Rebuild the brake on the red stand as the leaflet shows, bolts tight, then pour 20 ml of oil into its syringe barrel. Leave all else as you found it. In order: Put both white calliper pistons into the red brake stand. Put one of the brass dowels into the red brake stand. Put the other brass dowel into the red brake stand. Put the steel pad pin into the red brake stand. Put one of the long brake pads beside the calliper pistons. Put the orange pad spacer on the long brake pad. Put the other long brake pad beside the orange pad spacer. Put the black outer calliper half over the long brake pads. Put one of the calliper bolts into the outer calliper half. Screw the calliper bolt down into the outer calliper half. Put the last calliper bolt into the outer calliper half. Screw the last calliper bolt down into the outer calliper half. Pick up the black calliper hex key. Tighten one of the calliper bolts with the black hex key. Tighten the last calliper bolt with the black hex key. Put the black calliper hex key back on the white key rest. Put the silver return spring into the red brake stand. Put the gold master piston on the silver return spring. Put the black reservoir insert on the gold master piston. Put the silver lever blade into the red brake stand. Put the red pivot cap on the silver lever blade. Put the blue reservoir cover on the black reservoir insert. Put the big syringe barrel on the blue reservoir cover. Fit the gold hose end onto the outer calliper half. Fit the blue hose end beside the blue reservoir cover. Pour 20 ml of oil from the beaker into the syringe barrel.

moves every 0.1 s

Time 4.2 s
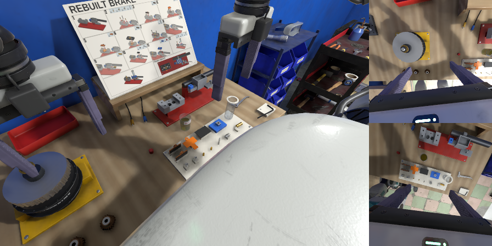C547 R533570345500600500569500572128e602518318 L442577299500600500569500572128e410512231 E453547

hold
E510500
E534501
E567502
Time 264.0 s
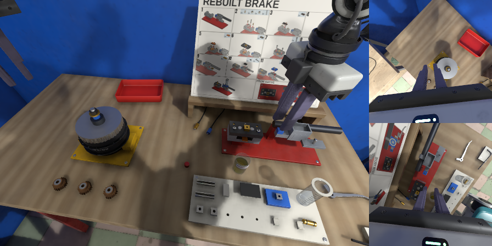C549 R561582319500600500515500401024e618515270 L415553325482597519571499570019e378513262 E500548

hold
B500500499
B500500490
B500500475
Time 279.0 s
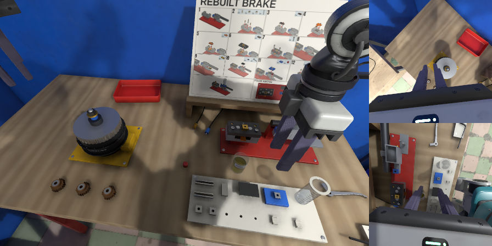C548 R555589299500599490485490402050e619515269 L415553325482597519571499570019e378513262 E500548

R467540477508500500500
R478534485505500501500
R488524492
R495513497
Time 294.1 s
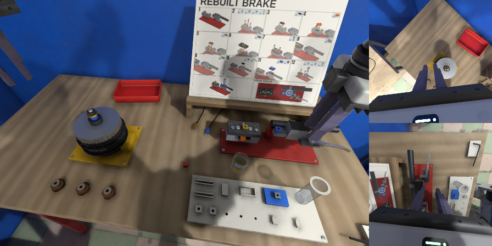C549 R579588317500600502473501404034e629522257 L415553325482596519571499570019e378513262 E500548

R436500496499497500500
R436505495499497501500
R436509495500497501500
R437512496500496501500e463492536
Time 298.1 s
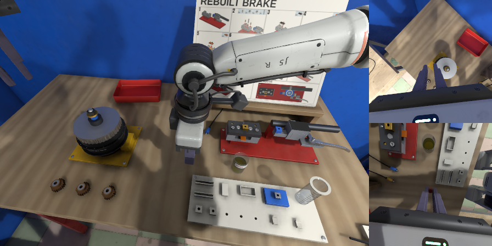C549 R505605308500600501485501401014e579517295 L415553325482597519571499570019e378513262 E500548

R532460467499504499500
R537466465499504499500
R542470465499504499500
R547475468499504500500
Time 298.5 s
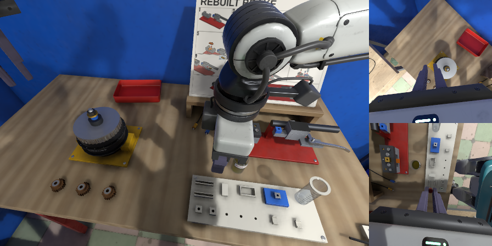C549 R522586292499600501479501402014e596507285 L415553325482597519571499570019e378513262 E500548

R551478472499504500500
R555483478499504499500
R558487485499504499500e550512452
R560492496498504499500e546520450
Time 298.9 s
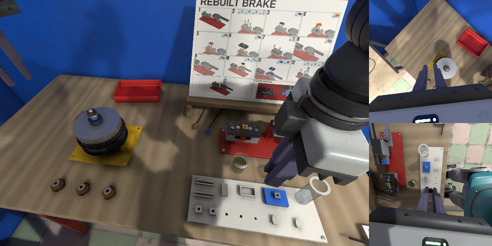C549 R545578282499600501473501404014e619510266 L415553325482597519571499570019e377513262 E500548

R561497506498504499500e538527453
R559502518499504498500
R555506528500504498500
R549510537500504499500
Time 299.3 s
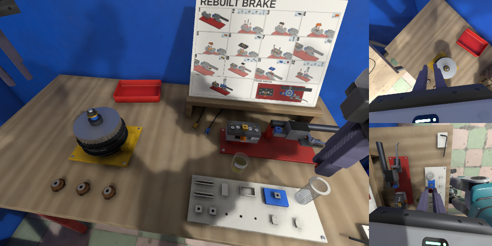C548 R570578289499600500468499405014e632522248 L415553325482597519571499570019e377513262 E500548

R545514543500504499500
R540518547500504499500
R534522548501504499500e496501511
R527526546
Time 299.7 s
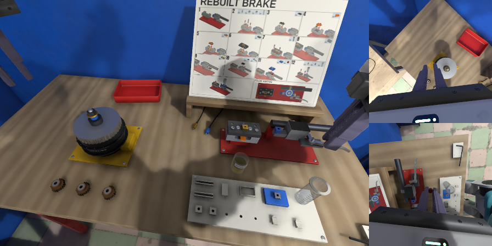C549 R587585308499600499462498407014e633525249 L415553325482596519571499570019e377513262 E500548

R521528541501502499500
R513526527501501499500
R506520514
R502511505
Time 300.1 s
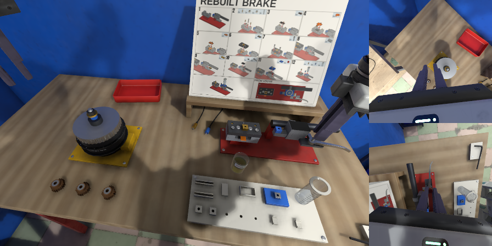C549 R593595320500600500461500408014e630526255 L415553325482596519571499570019e377513262 E500548

R501505502
hold
hold
R500502500
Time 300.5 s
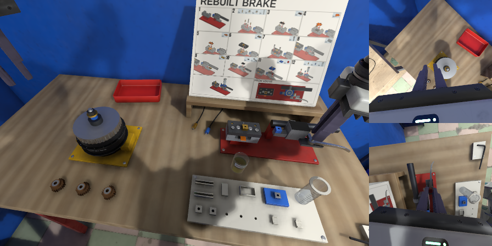C549 R593597320500600500461500408014e630526255 L415553325482597519571499570019e378513262 E500548

R500504500
R500506500
R500506500
R500504500
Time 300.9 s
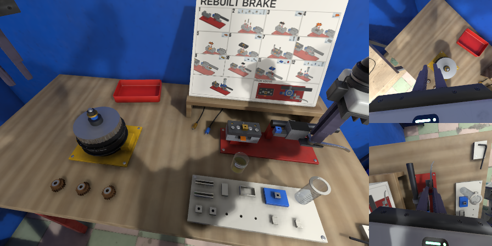C548 R593598321500600500461500408014e630527256 L415553325482596519571499570019e378513262 E500548

R500504500
hold
hold
R501501500
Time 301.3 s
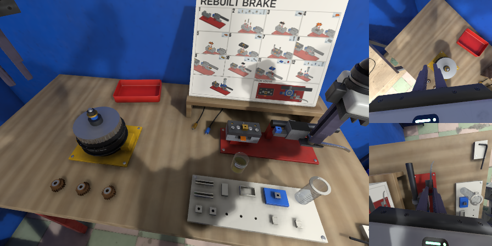C549 R593599320500600500461500408014e630527255 L415553325482597519571499570019e378513262 E500548

hold
R501499500
hold
R500499499
hold
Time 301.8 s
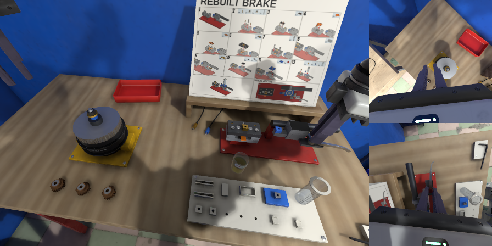C549 R593599320500600500461500408014e631527255 L415553325482597519571499570019e378513262 E500548

R499500500
hold
R499500501
R500500502
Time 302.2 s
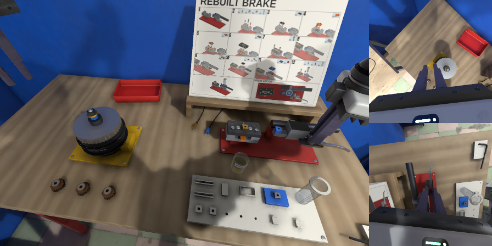C548 R593599320500600500461500408014e630527256 L415553325482596519571499570019e378513262 E500548

R501500501
R502500501
R501500500
R500501500
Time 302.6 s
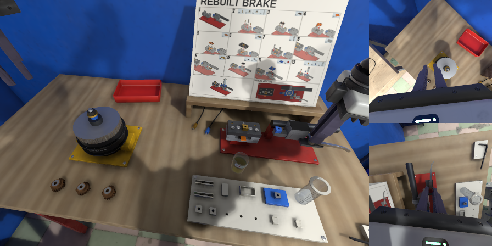C548 R593599320500600500461500408014e630527255 L415553325482597519571499570019e378513262 E500548

hold
hold
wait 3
R500503500
R500506500
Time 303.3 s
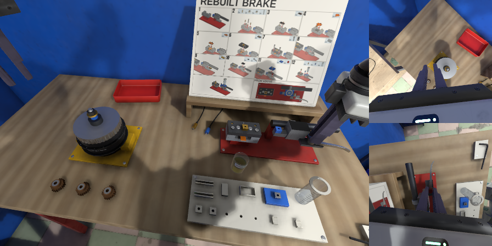C548 R593600320500600500461500408014e630527255 L415553325482597519571499570019e378513262 E500548

R500507500
R500509500
R500512500
R500515500
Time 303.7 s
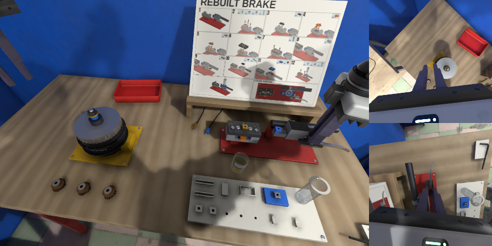C548 R593600321500600501461501408014e631528256 L415553325482596519571499570019e378513262 E500548

R501517500
R501519500
R501520500
R501521500
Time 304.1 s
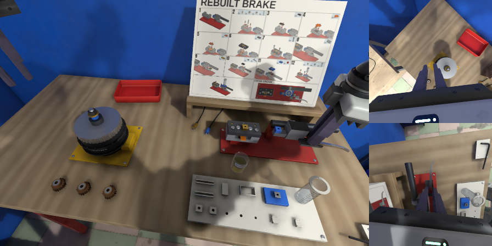C548 R593601321500600501461501408015e631528256 L415553325482596520571499570019e378513263 E500548

hold
hold
hold
R501501501
R501501500
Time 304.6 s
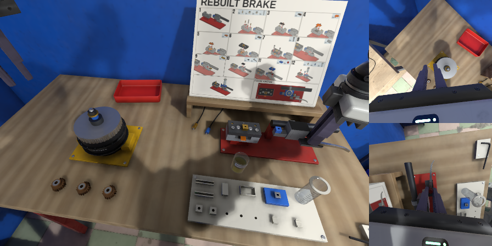C548 R593601321500600500461500408014e631528256 L415553325482596519571499570019e378513262 E500548

hold
hold
hold
hold
R501501500500501500518
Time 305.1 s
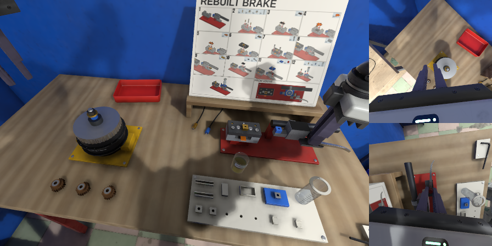C548 R593601320500600500461500408014e631528255 L415553325482596519571499570019e378513262 E500548

hold
hold
hold
hold
hold
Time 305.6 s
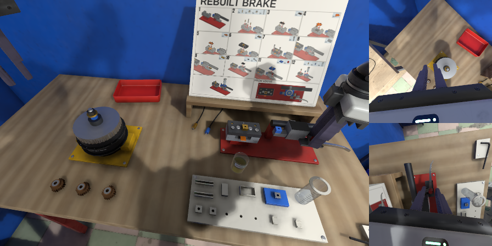C548 R593602320500600500460500408032e631528255 L415553325482597519571499570019e378513262 E500548

R500496500
R500490500
R502482497500499500500
R506474491
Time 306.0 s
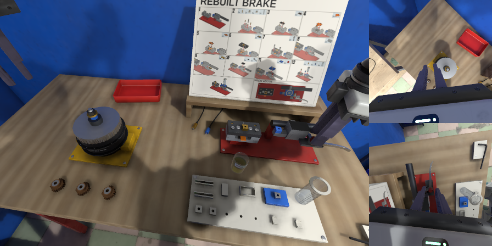C549 R593597320500600500461500408032e631527254 L415553325482597519571499570019e378513262 E500548

R507467481500498500500
R506463468500496500500
R498465461499495500500
R484472459499494500500
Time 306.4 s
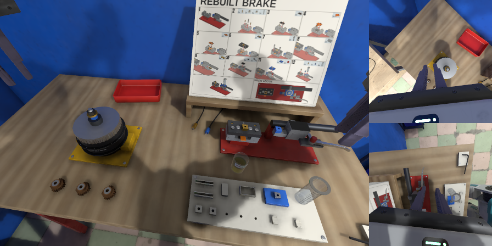C549 R595584310500600501464501407032e635527244 L415553325482597519571499570019e378513262 E500548

R470484462499494500500
R458497465499494500500e499494501
R452511470499493500500e495490511
R451524476499493500500
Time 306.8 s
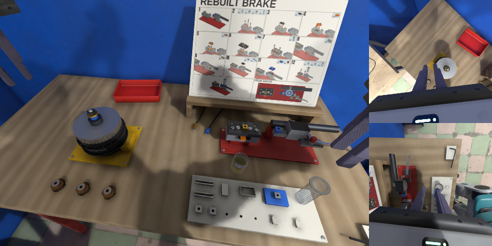C548 R581579294500600501473501404032e634525244 L415553325482597519571499570019e378513262 E500548

R455536483499493500500
R462546488499493501500
R472548492499495501500
R483544496499497501500
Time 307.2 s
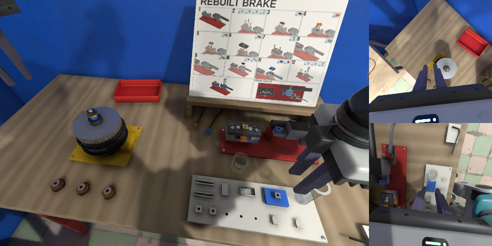C549 R563598287501600500484500401032e630525256 L415553325482596519571499570019e378513262 E500548

R491534498500498502500
R497521499e499506502
R499510499e500501500
R499504500
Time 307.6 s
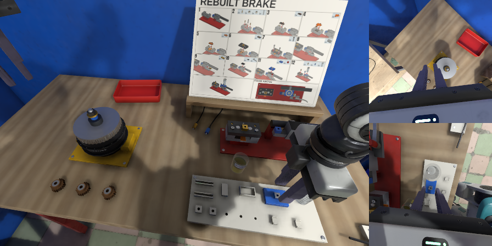C548 R560608287500600500485500401032e629528258 L415553325482596519571499570019e377513262 E500548

hold
hold
hold
R500506500
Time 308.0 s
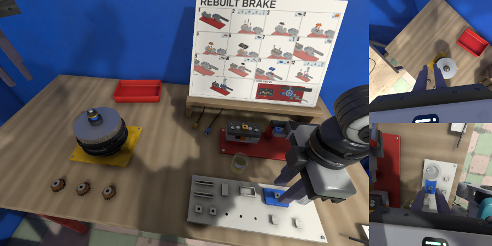C548 R560609287499600500485500401032e629528258 L415553325482597519571499570019e377513262 E500548

R500511500500500499500
R500513500
R500513500
R500511500
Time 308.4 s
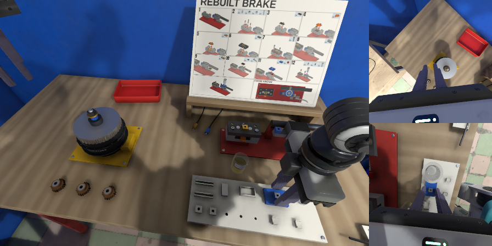C549 R560614287501600500485500401032e628530260 L415553325482597519571499570019e378513262 E500548

R500509500
hold
hold
R500500500
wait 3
R500500500500500500468
hold
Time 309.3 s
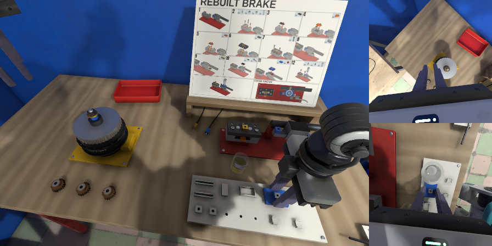C549 R560616287500600500485500401032e628531260 L415553325482597519571499570019e377513262 E500548

hold
hold
hold
hold
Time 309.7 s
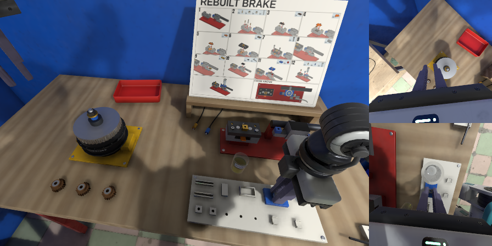C549 R560616287500600500485500401013e628531260 L415553325482597519571499570019e377513262 E500548

R500498500
R500493500
R501485505
R504476515
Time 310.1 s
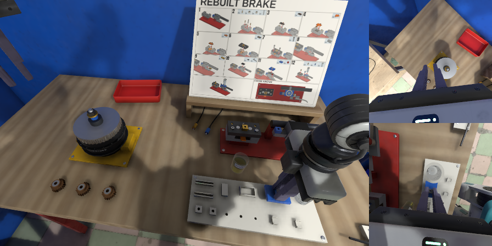C548 R561611288500600500485500401013e628530260 L415553325482597519571499570019e377513262 E500548

R509470528501500499500
R513467540503500497500e496485504
R516467547504500496500e493482507
R519467549504500496500
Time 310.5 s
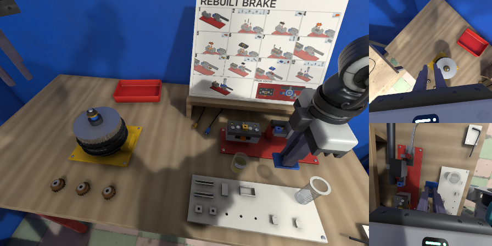C549 R567597306504600504485505401013e627524261 L415553325482596519571499570019e378513262 E500548

R522467549504500497500
R523467548504499497500
R523472541504499496500
R523479532504500496500
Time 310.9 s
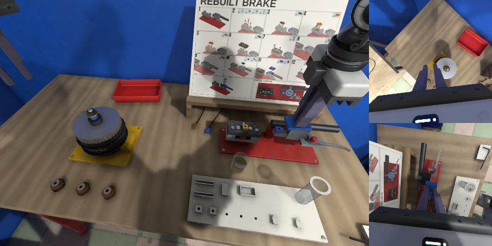C549 R576585323508599508487509401013e624519265 L415553325482596519571499570019e378513262 E500548

R520492520
R516508508502500499500
R511518501
R505520498501500499500
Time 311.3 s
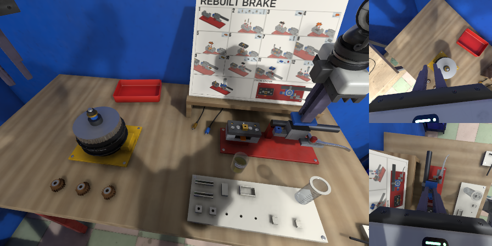C548 R583587328510599511487513402013e625521264 L415553325482596519571499570019e377513262 E500548

R501516498
hold
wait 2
R500500500
hold
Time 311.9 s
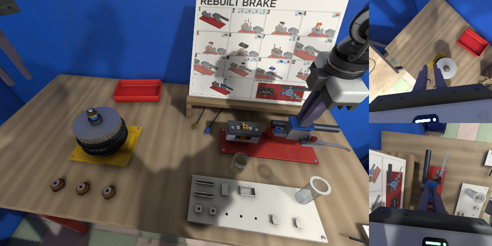C548 R583590328511599512487513402013e625522263 L415553325482597519571499570019e378513262 E500548

R500503500e499498501
R500505500e499498501
R502503502
R505501504
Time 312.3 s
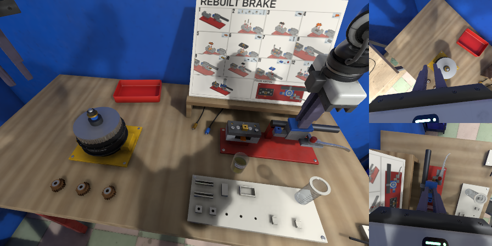C549 R583592328511599512487513402013e625522263 L415553325482597519571499570019e378513262 E500548

R504501503
R504501503500500500500
R503502503497500502500
R503503502494500504500
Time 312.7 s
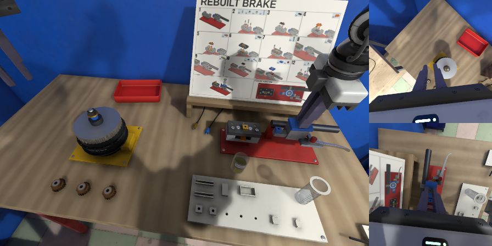C548 R584592329507599508487509401013e625523264 L415553325482597519571499570019e378513262 E500548

R502504502494500505500
R500503501495500505500
R500502500
hold
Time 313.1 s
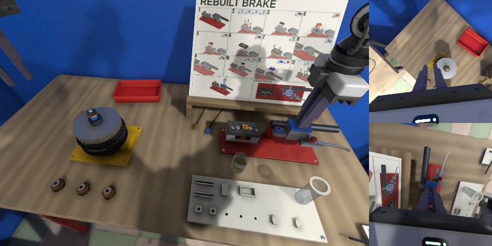C549 R584593329500600500486500401013e624524265 L415553325482597519571499570019e377513262 E500548

R500500500500500500500
hold
hold
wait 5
R500502499
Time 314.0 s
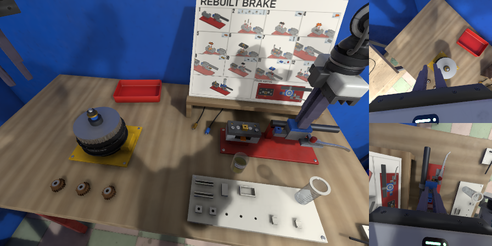C549 R584593329500600500486500401013e624524265 L415553325482597519571499570019e378513262 E500548

R500505499
R500508500
R500511500
R500514500
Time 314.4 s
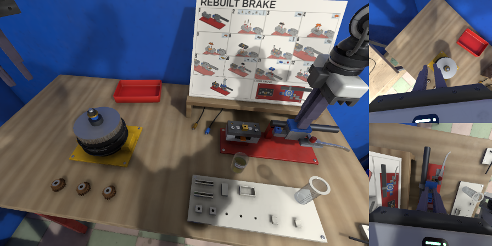C548 R584593329501600501486501401013e624524266 L415553325482596519571499570019e378513262 E500548

R500516499
R500518499
R501520499
R501522499
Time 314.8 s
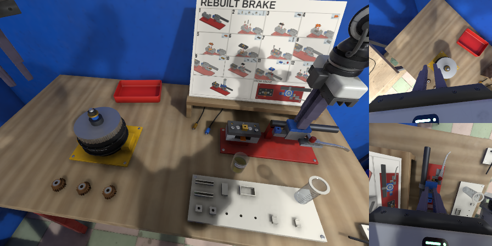C548 R584594330501600501486501401013e625524266 L415553325482596520571499570019e378513263 E500548

hold
hold
hold
R501502501
R500502500
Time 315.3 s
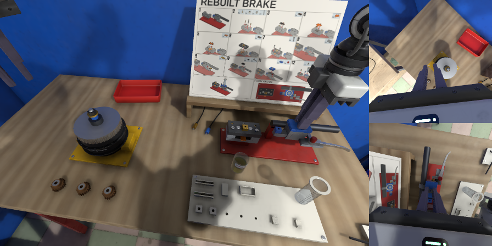C548 R584593329500600501486501401013e624524266 L415553325482596519571499570019e378513262 E500548

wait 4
R500500500
hold
hold
hold
R500500500500500500540
R500500500500500500540
R500500500500500500540
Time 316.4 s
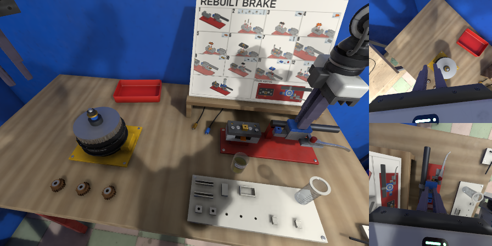C549 R584593329500600500486500401013e624524265 L415553325482597519571499570019e378513262 E500548

R500500500500500500540
R500500500500500500540
R500500500500500500526
hold
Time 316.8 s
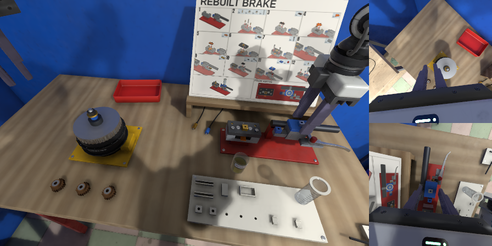C549 R584593329500600500486500401053e624524265 L415553325482597519571499570019e378513262 E500548

hold
R500498500
R500493500
R499488499500504501500
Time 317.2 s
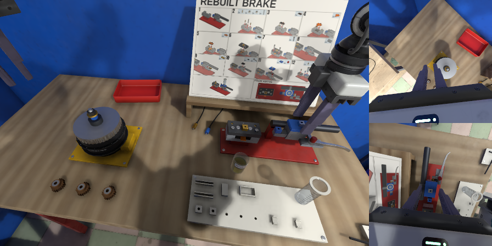C549 R584592329500600500486500401056e624524265 L415553325482597519571499570019e378513262 E500548

R494484498499512502500
R490484498498520504500
R488487498498529506500
R488491497497535507500
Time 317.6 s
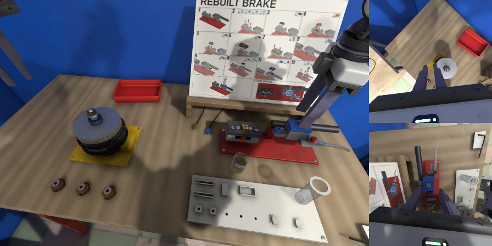C549 R580586328494600499458497409056e624522265 L415553325482597519571499570019e378513262 E500548

R487494497495537507500
R487495498494537507500e500497499
R487495498493537507500e501497497
R487495497492537507500e502498496
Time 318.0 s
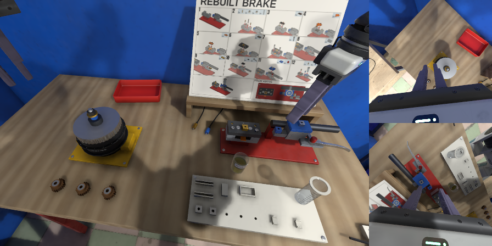C549 R574583327483598497417484446056e624521264 L415553325482597519571499570019e378513262 E500548

R487496497490537507500
R487496497489536507500
R487497497489536506500
R487497497488536505500
